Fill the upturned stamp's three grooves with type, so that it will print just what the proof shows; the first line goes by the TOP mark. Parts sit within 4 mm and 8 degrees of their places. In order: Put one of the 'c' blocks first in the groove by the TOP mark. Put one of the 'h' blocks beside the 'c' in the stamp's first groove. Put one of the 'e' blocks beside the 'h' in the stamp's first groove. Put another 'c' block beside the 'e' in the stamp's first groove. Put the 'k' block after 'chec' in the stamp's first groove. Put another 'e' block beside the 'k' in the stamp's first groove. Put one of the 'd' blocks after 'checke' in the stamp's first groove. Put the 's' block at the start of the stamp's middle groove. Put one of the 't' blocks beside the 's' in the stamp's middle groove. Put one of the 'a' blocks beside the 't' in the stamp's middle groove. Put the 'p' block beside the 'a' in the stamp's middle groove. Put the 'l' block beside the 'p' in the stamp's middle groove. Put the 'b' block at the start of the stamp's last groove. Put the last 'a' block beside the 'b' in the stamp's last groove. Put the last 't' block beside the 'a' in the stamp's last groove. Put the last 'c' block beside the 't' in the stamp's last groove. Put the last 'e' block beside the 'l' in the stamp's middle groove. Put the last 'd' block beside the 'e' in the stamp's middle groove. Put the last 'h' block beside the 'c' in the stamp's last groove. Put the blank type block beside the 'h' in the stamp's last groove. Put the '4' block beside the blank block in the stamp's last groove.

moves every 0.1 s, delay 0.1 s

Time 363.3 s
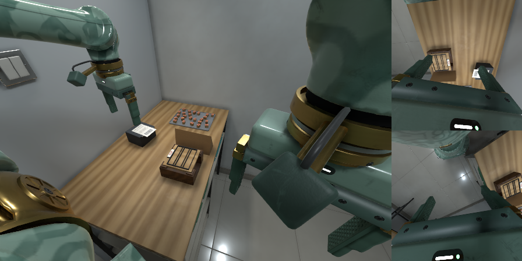C537 R523554272500600500419500559110e590508243 L442564347500600500419500559110e394497294 E537537

hold
B501499502
B502497506
B504494511
B506492517
B509489523
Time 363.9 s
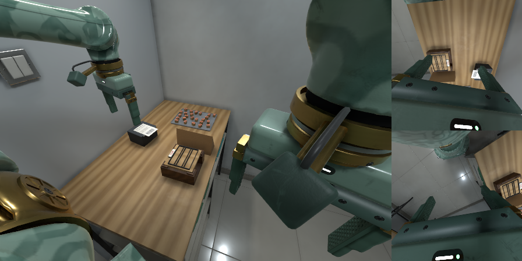C537 R523554272500600500419500559110e590508242 L442564347500600500419500559110e395497294 E537537

R500500500 L500500500 B511486528
B513483534
B514480540
B517478546
B519476550
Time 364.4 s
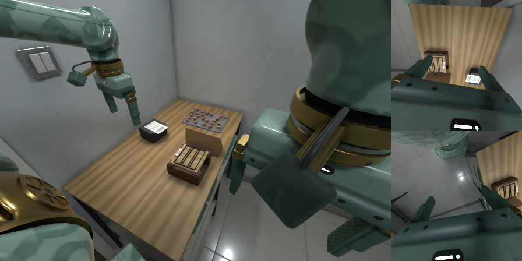C537 R523554272500600500419500559110e589508241 L442564347500600500419500559110e394497296 E537537

B521474554
B523471559
B525469564
B526468566
B527467570
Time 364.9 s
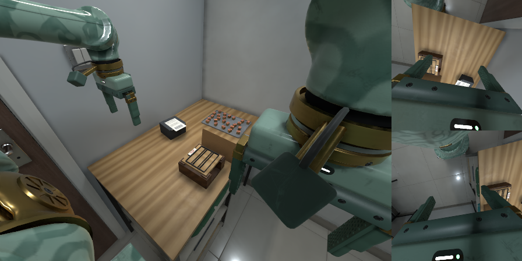C537 R523554272500600500419500559110e588508241 L442564348500600500419500559110e394497296 E537537

B529464575
B530463577
B532462580
B533461583
B533460584
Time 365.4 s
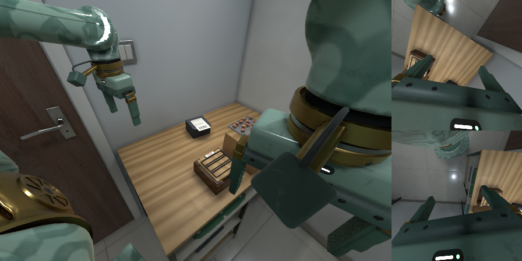C537 R523554272500600500419500559110e588508240 L442564348500600501419500559110e394497297 E537537

B534459586
B534459587
B535459588
B535458588
B536458589
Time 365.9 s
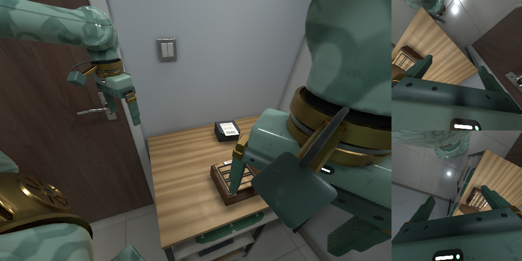C537 R523554272500600500419500559110e588508240 L442564348500600501419500559110e394497297 E537537

B535458588
B535459587
B534459586
B533460584
B532461582
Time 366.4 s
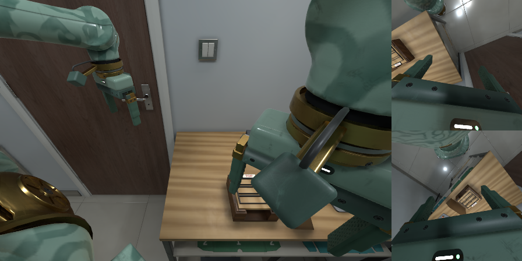C537 R523554272500600500419500559110e588508240 L442564347500600500419500559110e394497297 E537537

B532461582
B531463578
B530464576
B528466572
B526467568
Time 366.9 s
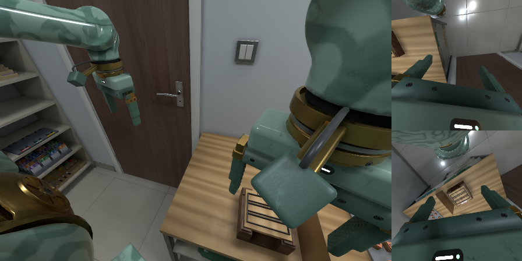C537 R523554272500600500419500559110e588508240 L442564347500600500419500559110e394497296 E537537

B525469564
B524471561
B521473556
B519475551
B518477546
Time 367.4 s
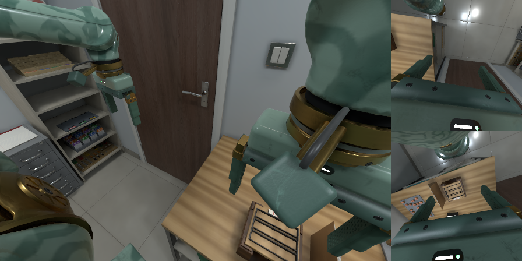C537 R523554272500600500419500559110e588508241 L442564347500600500419500559110e394497295 E536537

L500499499 B516480541
B513483536
B511485530
B509488525
B507490519
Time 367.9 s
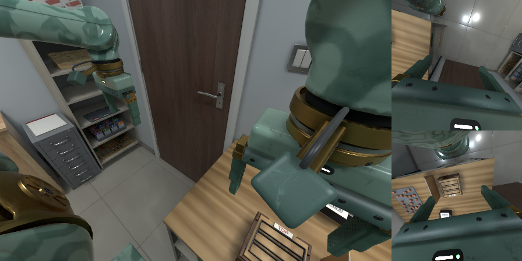C537 R523554272500600500419500559110e589508242 L442564347500600500419500559110e394497295 E537537

B505493513
B503496507
hold
hold
hold
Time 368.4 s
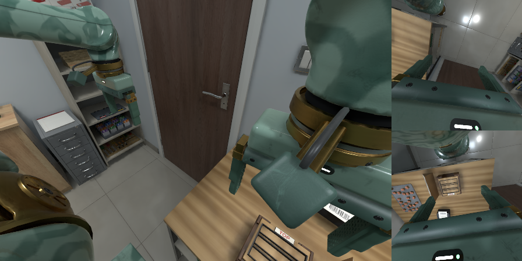C537 R523554272500600500419500559110e590508243 L442564347500600500419500559110e394497294 E537537

hold
E499500
E487503
E463509
E431517
E398525
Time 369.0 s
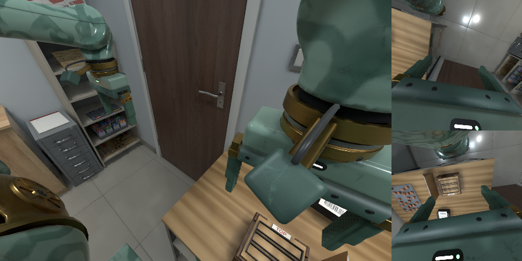C538 R521554273500600500416500555110e589508247 L437564345500600500416500555110e391497289 E534538

E371532
E352537
E343539
E345538
E357535
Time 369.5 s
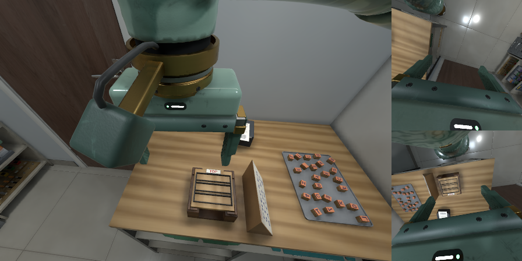C547 R488550279500600500400500493110e557504300 L377560285500600500400500493110e375493213 E496547

E380529
E411522
E447513
hold
hold
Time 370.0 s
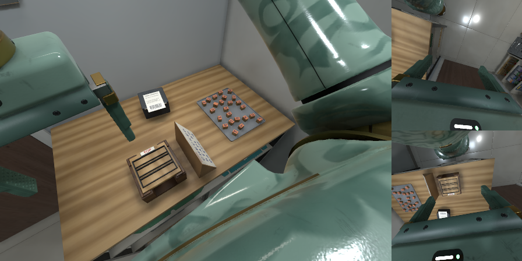C556 R460547267500600500422500437110e505501323 L366557208500600500422500437110e405490148 E462555

hold
hold
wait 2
R503501504500503500500
R506504509500507500500
R514510522500515501500
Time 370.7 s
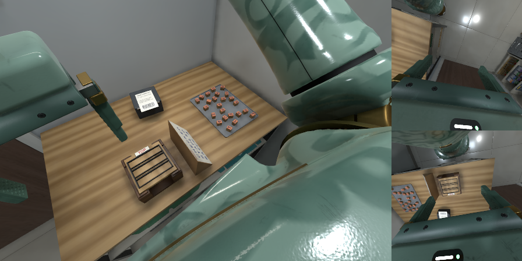C556 R459547266500600500423500436110e503501324 L367557204500600500424500435110e408490146 E460556

R522515534500523502500
R528519544499529502500
R530521548499533501500
R531522548499534501500
R531522548500534501500
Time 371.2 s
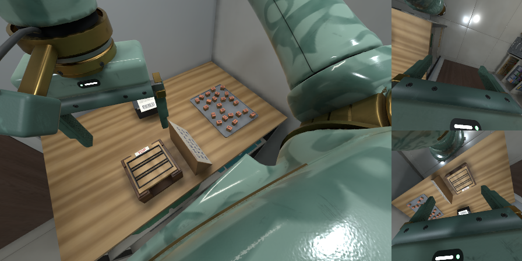C556 R470555284497600499404497474110e521510338 L367557204500600500424500435110e408490145 E460556

R531521549499534501500
R531521549499534501500
R531522550499535501500
R531522549499534501500
R531521550498534502500
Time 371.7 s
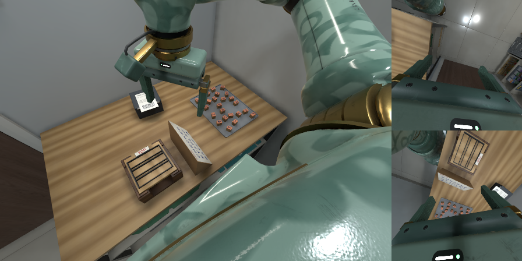C556 R486567311494600499407495536110e553522344 L367557204500600500424500435110e408490145 E460556

R531521550498534502500
R530521550498534501500
R530522550498534501500
R530522551498534501500
R531521551497534502500
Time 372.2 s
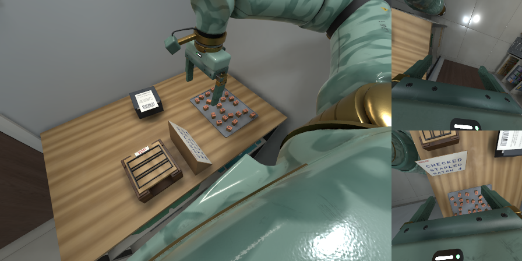C556 R502578337491600499445496584110e580533338 L367557204500600500424500435110e408490145 E460556

R531521550497534502500
R531521550497534502500
R530522551497534501500
R529521549497533501500
R526518543497528501500
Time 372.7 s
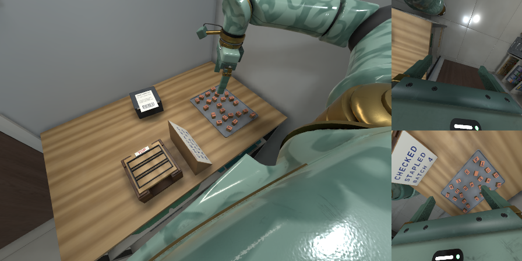C556 R518590363487599499504502600110e590537331 L367557204500600500424500435110e408490145 E460556

R521514535498523502500
R513509524499515501500
R507504513500508500500
R502501505500503500500
hold
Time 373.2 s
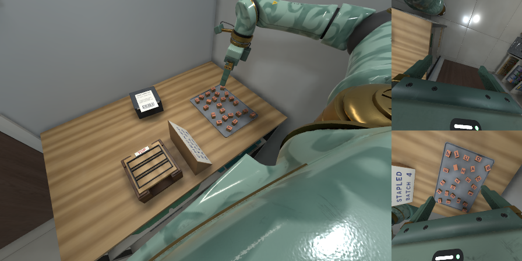C556 R527597378485599499539506592110e591538331 L367557204500600500424500435110e408490145 E460556

hold
hold
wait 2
R497511503500503500460
R494523507499507499460
R488531515498514496460
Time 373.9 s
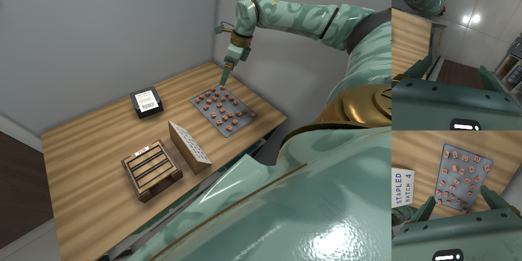C556 R527598379485599500541506591093e590539332 L367557204500600500424500435110e408490146 E460556

R481532522498521495460
R477532526498525494500
R476532527499526493500e453512520
R479533525500524493500
R483534521500520494500
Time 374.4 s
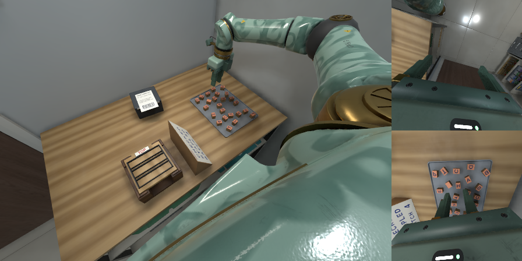C556 R517615390494600499571505570030e572545341 L367557204500600500424500435110e408490145 E460556

R489536513500513497500
R494534507501506499500
R498522503501502499500
R500509501
hold
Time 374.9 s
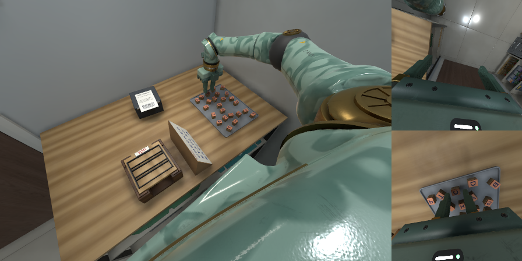C556 R512632396500600499584500554030e556553344 L367557204500600500424500435110e408490145 E460556

hold
hold
hold
R500501499500501500500
R499503498
R499507499500501500500
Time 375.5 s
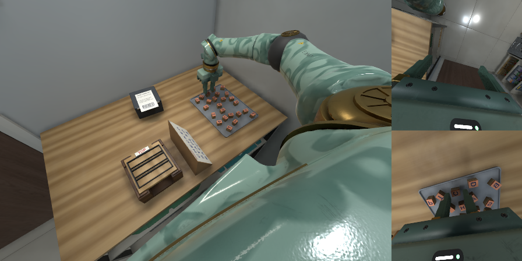C556 R512633396500600500584500554030e556553344 L367557204500600500424500435110e408490145 E460556

R500509500
R500508500
R500506499
hold
hold
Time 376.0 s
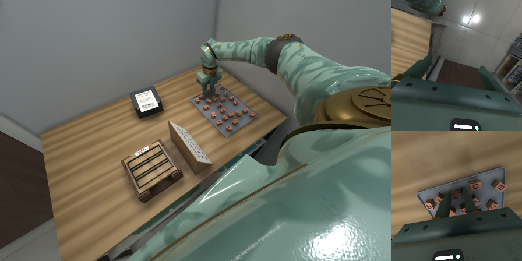C556 R511637396501600499585500553030e554555343 L367557204500600500424500435110e408490145 E460556

R500499500501500501470
hold
R501500500500500500500
hold
hold
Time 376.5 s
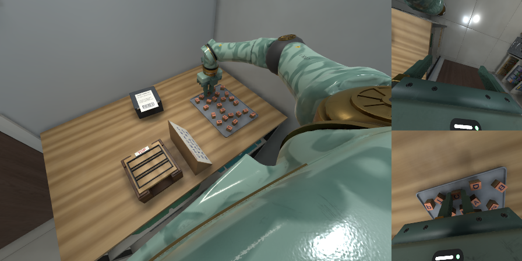C556 R511637396500600500585500553021e555556343 L367557204500600500424500435110e408490145 E460556

hold
R500492499
R499484498
R497475495500498500500
R494471488500494500500
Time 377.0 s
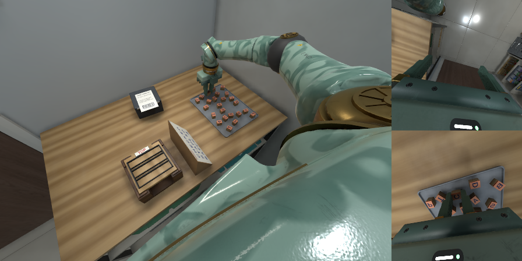C556 R511634396500600500585500553021e556554343 L367557204500600500424500435110e408490145 E460556

R486470474500486500500
R478471460499478500500
R473473451499474500500
R471474447499472500500
R470475446499471500500
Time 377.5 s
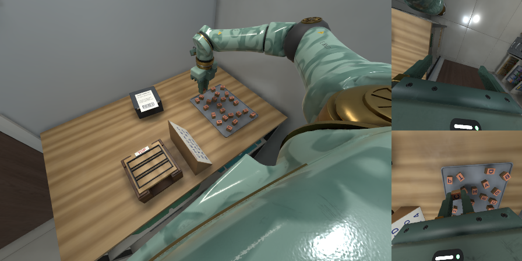C556 R503619380500600501566499575021e564546343 L367557204500600500424500435110e408490145 E460556

R470476447499471500500
R471478448499472500500
R470481447499472500500
R470488446499471500500
R470496446499471499500
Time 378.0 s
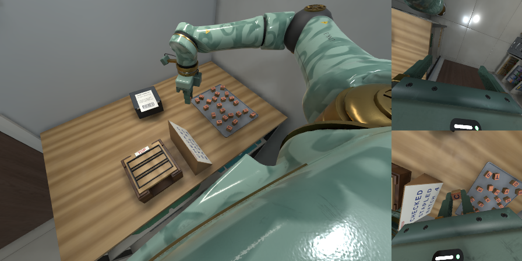C556 R488607353500600501521499598021e560541345 L367557204500600500424500435110e408490145 E460556

R470499447499471500500e465496504
R470500447499471500500
R471500447499472500500
R472501450499473500500
R475505456499476500500
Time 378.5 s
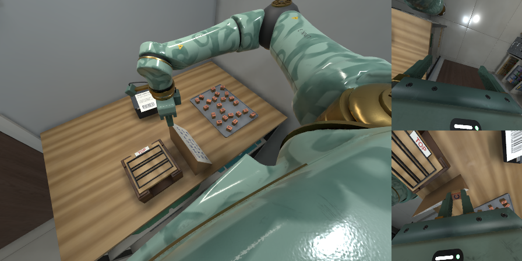C556 R472606325501600500469500595021e541539346 L367557204500600500424500435110e408490145 E460556

R480509464500481501500
R487513477500487501500
R494515488499493500500
R498511496
R500504499
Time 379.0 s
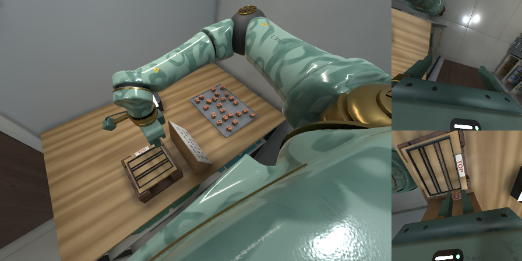C556 R463611309501600500441500581021e526542344 L367557204500600500424500435110e408490146 E460556

hold
hold
R500500500
hold
R499503499
R499506498
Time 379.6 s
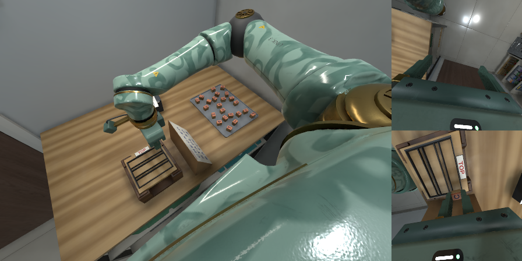C556 R463613309500600500441501581021e526543344 L367557204500600500424500435110e408490145 E460556

R500509499
R501510500
R501510501
R501509501
R501508500
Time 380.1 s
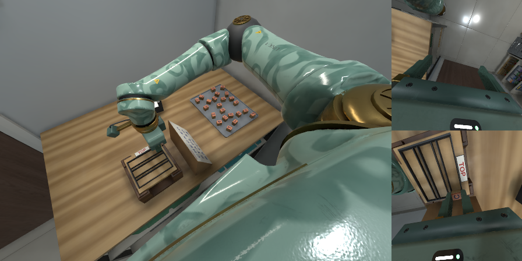C556 R463618309501600500441501581021e525546343 L367557204500600500424500435110e408490145 E460556

R502507500
hold
R502504500500500500500
hold
hold
R502508500
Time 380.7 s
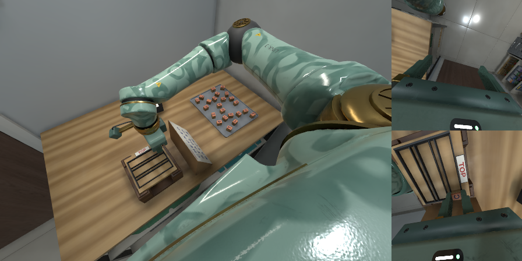C556 R463619309500600500441500581021e525547344 L367557204500600500424500435110e408490146 E460556

R502512500
R502513500
hold
hold
R501506500
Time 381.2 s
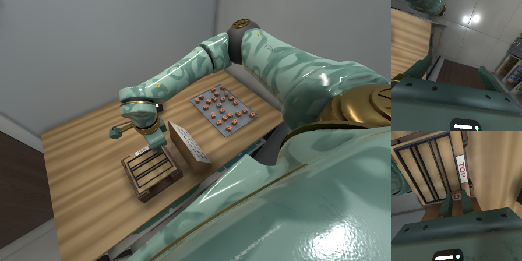C556 R463620309499600500441499581021e525547344 L367557204500600500424500435110e407490146 E460556

R500501500500501499510
R500499499500501499505
hold
hold
hold
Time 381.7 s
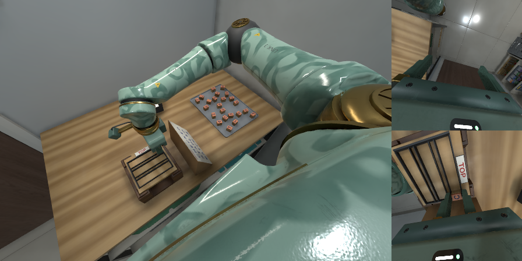C556 R463619308500600500442500581026e525547343 L367557204500600500424500435110e408490145 E460556

hold
R500494500
R501486501
R504476505
R509471512500499500505
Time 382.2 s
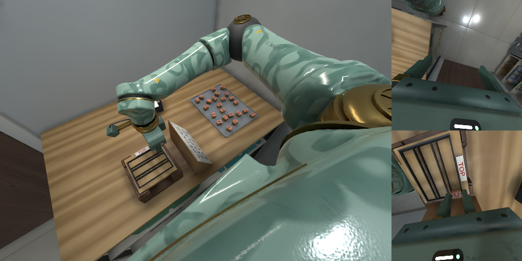C556 R463615309500600500442500581026e525545344 L367557204500600500424500435110e408490145 E460556

R519479526
R530492540500499500500
R537500548500499500500
R538500551500499500500
R538500552500499500500
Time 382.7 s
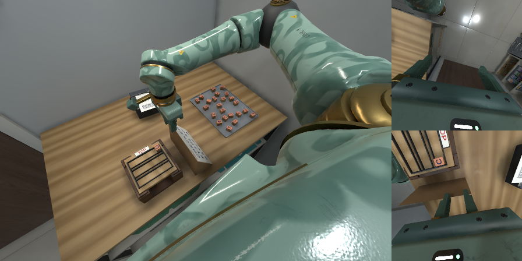C556 R476609327500600500440500580031e543539346 L367557204500600500424500435110e408490145 E460556

R539501553500498500500
R540507553
R539513553501499499500
R539518553501499499500
R539520552
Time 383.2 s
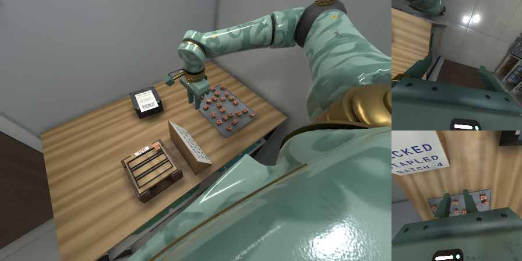C556 R497612355500600500438500579031e565538343 L367557204500600500424500435110e408490145 E460556

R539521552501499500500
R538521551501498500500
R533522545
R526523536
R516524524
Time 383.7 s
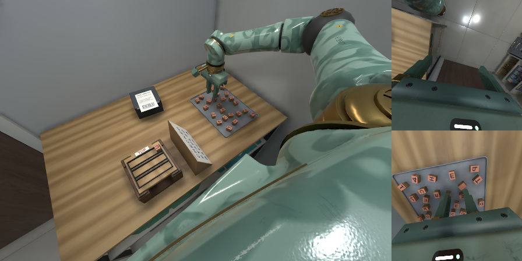C556 R516624381500600499437500577031e571542341 L367557204500600500424500435110e408490145 E460556

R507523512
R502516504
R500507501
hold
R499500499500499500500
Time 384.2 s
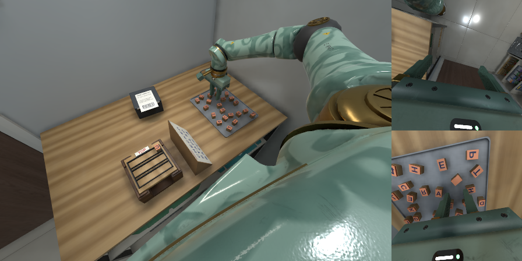C556 R519632386500600500437500577031e568546342 L367557204500600500424500435110e408490145 E460556

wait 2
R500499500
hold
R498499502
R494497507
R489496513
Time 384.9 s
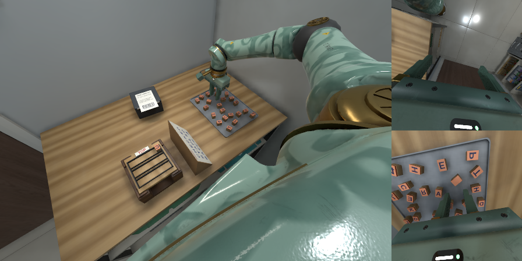C556 R518632386500600500436500577031e568546342 L367557204500600500424500435110e408490145 E460556

R483496520
R483498520
R488501514
R495503507
R498503503
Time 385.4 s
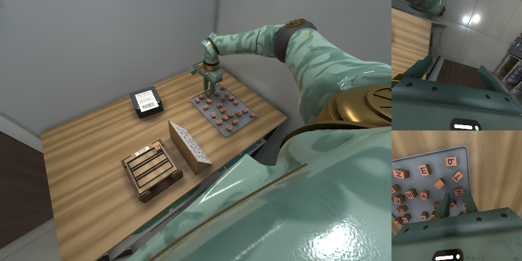C556 R511631394500600499436500577031e557548344 L367557204500600500424500435110e408490145 E460556

hold
hold
hold
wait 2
R501503499
R501507499
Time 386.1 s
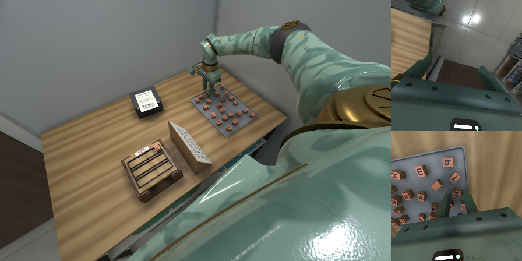C556 R510632395500600500436500577031e555549345 L367557204500600500424500435110e408490145 E460556

R501510499
R501510500
R500508500
R500506499
R500503499
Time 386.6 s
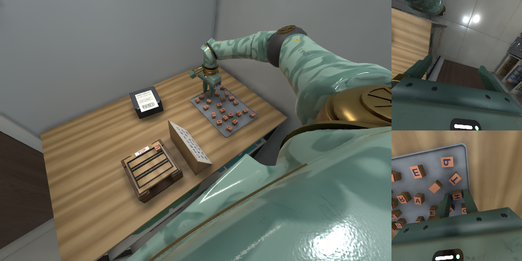C556 R511636395500600500436500577031e554551344 L367557204500600500424500435110e408490145 E460556

hold
hold
R500499500500501500469
hold
hold
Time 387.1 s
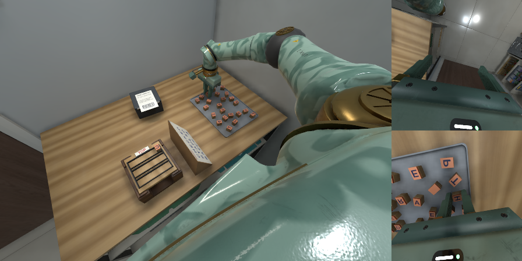C556 R511637395500600500437500577021e554552344 L367557204500600500424500435110e408490145 E460556

hold
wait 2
R500492500
R500484499
R497476494
R493471487
